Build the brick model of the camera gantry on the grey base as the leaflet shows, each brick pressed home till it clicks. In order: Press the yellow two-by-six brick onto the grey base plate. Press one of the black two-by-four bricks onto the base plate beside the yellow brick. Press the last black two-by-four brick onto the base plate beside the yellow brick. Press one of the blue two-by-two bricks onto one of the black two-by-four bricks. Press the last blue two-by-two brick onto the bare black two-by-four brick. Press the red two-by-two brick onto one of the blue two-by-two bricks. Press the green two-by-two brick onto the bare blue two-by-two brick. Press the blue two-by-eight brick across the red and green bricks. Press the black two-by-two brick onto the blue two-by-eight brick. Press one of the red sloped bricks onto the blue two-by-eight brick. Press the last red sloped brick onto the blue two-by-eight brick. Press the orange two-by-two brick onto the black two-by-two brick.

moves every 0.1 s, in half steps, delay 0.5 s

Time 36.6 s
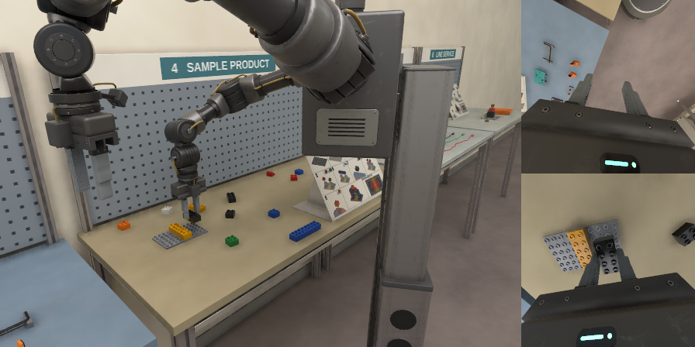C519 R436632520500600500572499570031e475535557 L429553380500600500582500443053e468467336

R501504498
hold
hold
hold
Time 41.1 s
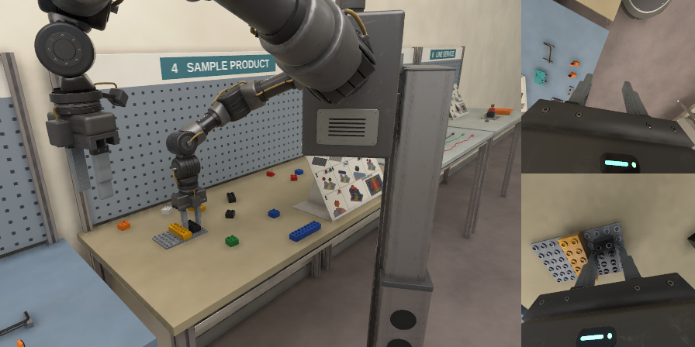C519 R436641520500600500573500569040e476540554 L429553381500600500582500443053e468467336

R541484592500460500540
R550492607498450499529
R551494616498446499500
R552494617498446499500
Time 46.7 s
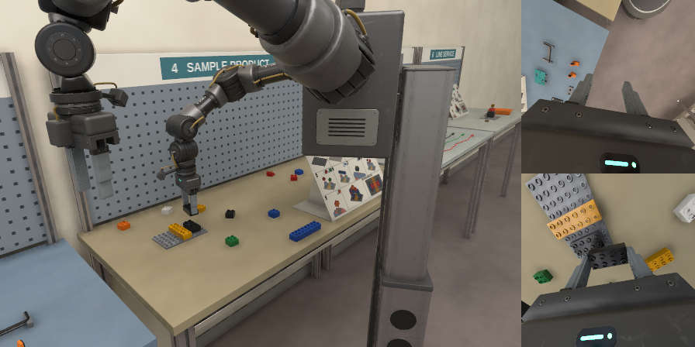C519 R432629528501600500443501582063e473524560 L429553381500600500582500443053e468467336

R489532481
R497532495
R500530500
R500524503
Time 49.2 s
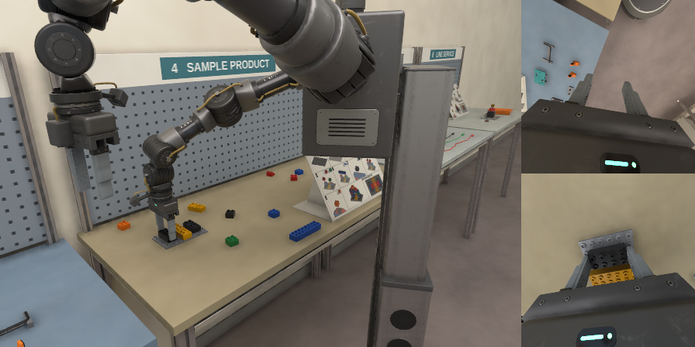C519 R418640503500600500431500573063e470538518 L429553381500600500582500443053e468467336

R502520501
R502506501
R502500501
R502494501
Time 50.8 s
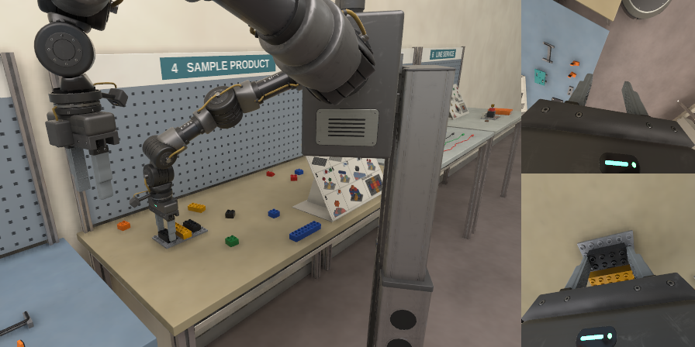C519 R418640503500600500431500573063e470538517 L429553381500600500582500443053e468467336

R502540501
R503522503e497502513
R502508501e488482534
R503500500e486480533
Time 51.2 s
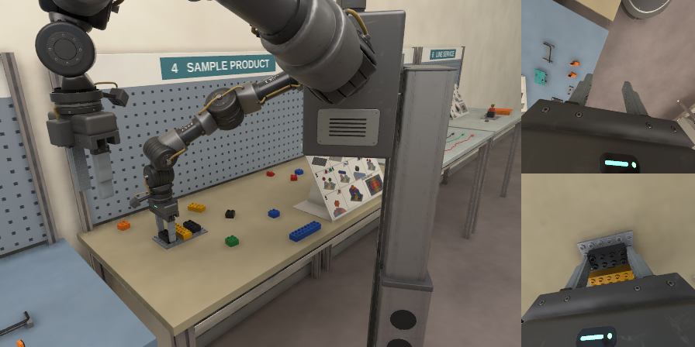C519 R418641503500600500431500573063e471540515 L430552381499600500582501443053e468467336

R503494500e495488516
hold
hold
R503498500
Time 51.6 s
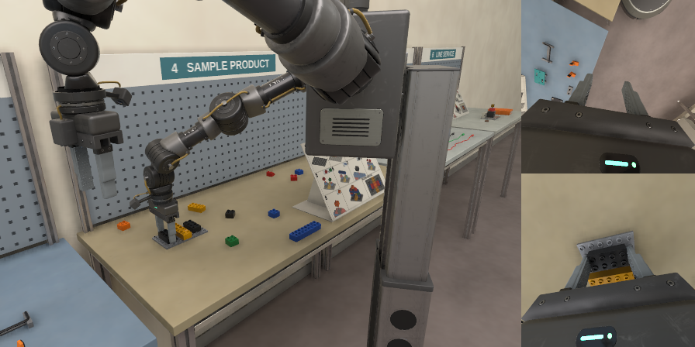C519 R418642503500600500431500573063e473542512 L431552380499600500582501443053e468467336

hold
hold
hold
hold
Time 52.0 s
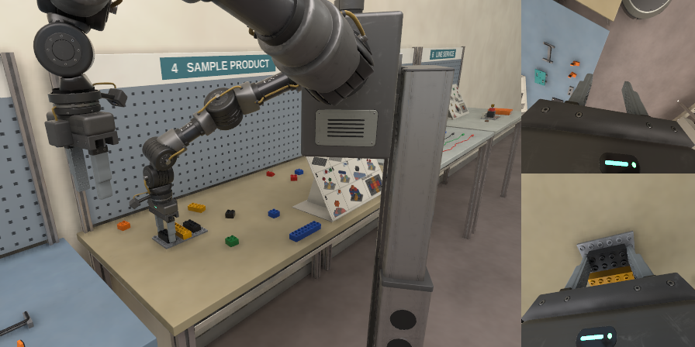C519 R418641503500600500431500573063e471539516 L429553381500600500582500443053e468467336

R502502501
R500506500500500500523
hold
R501500498
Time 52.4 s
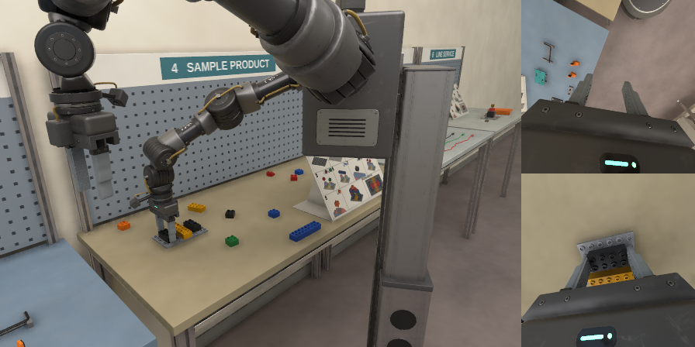C519 R418641503500600500431500573063e471539516 L429553381500600500582500443053e468467336

hold
hold
hold
hold
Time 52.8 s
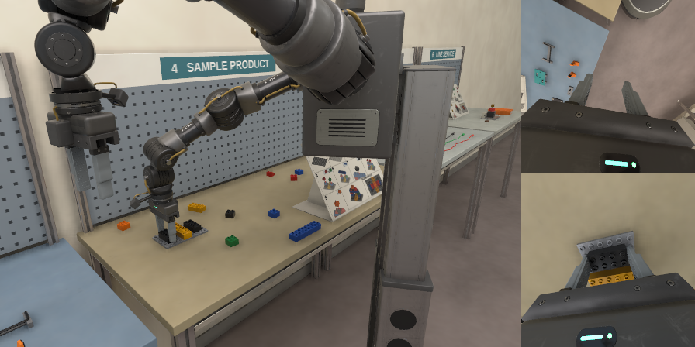C519 R418642503500600500431500573063e471540515 L430553381500600500582500443053e468467336

hold
hold
hold
R500488500
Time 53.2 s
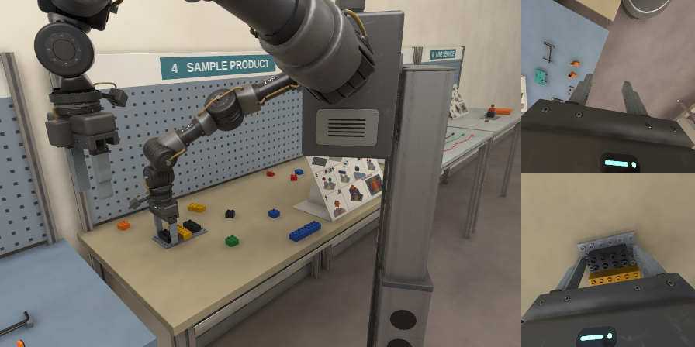C519 R418642503500600500431500573086e471540516 L429553381500600500582500443053e468467336

R502472501
R505460509
R513458519500502500468
R533466545500506500500
R553476568500510500500
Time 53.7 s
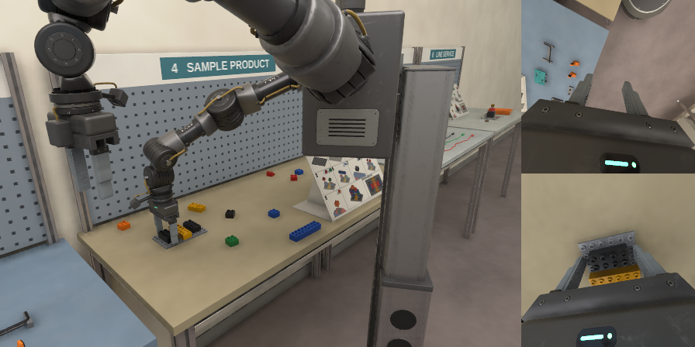C519 R418642503500600500431500573086e471540516 L429553381500600500582500443053e468467336

R571486591498518499500
R580494601498526499500
R584498606498532499500
R587498606498534499500
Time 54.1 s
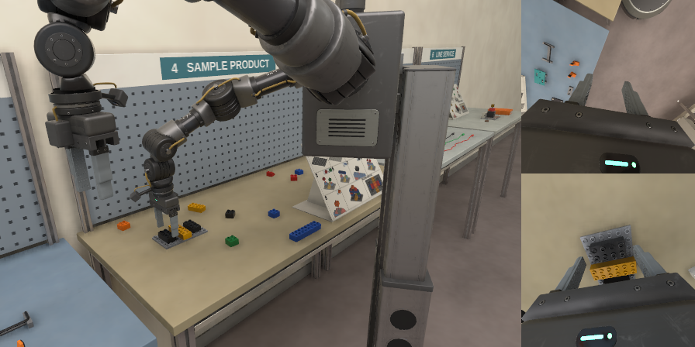C519 R420635505500600500432500573086e468533526 L429553381500600500582500443053e468467336

R586498603498534499500
R585498605501534498500
R584498606501534498500e575488602
R584498606500532500500e581484597
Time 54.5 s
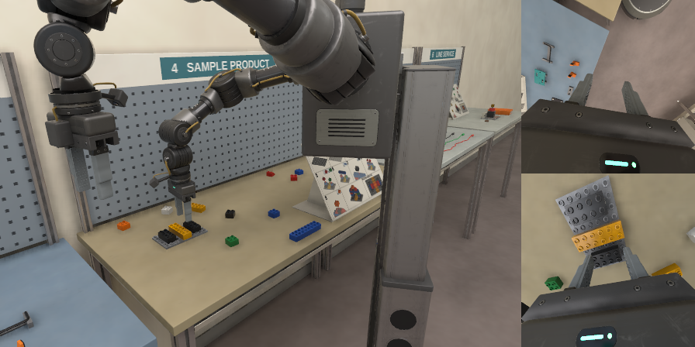C519 R432631521500600500441500581054e472527554 L429553381500600500582500443053e468467336

R585498605500532500500
R585498605498534499500
R585498605498534499500
R584498606501534498500
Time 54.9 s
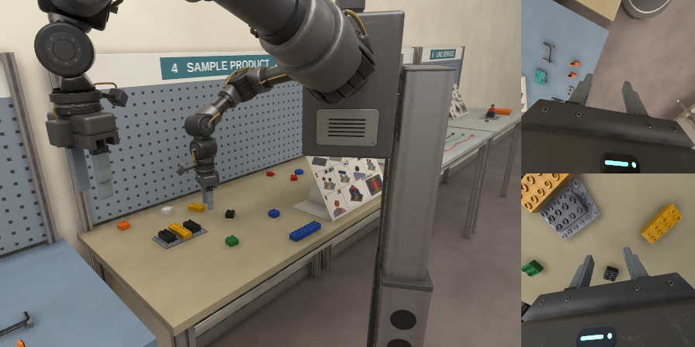C519 R450631543500600500462500593054e485527580 L429553381500600500582500443053e468467336

R582496602501532498500
R583496604500534500500
R583498604500534500500
R585498605500532500500e599480534
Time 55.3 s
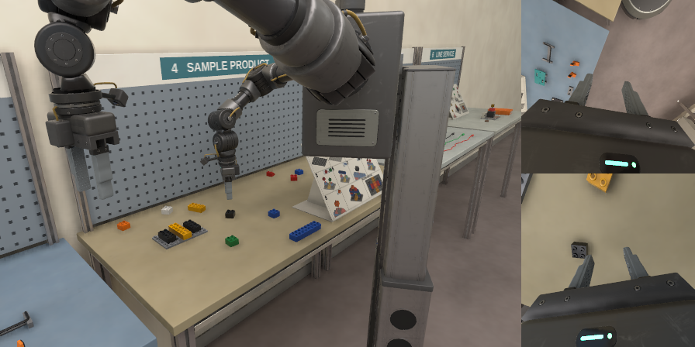C519 R467630565500600500485500599054e503524599 L429553381500600500582500443053e468467336

R583498604500532500500
R582496605500534500500
R583496604500534500500
R583496604500532500500
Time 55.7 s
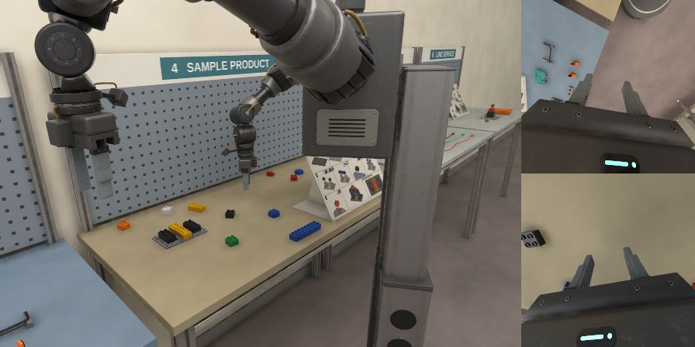C519 R484630587500600500509500600054e525521612 L429553381500600500582500443053e468467336

R585498605501532498500
R583498604501534498500
R582496605500534500500
R582496605502534501500
